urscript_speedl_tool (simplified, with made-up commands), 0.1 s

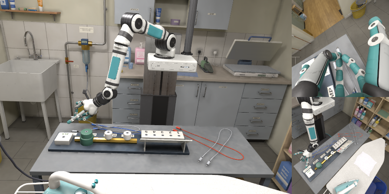R -371 628 1098, -78 63 2, 63 77 11, 3, tips 0 -7 144, 99 -32 140, 8 7 146, -9 7 146, -99 -32 140. Base. Camera 706, 2 40 92, 100 -6 0

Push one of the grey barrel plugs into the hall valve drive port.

speedl(in_tool([0.007, -0.057, -0.042, 0.16, -0.22, -0.92]), a=5)
rq_move(255)
set_thumb([0.000, 0.000, 0.000])
set_index([-0.003, -0.001, 0.009])
set_middle([0.000, 0.000, 0.000])
set_ring([0.000, 0.000, 0.000])
set_little([0.003, -0.001, 0.009])
set_base([0.000, 0.000, 0.00])
